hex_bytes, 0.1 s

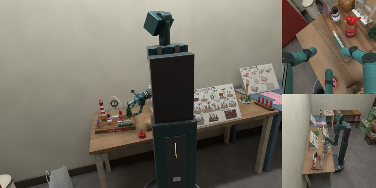R -133 582 1180, -68 73 7, 64 54 55, 61, tips 0 -39 152, 33 19 153, -34 20 152. Base. Camera 783, -4 36 93, 100 10 0

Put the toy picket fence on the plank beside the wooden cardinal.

done
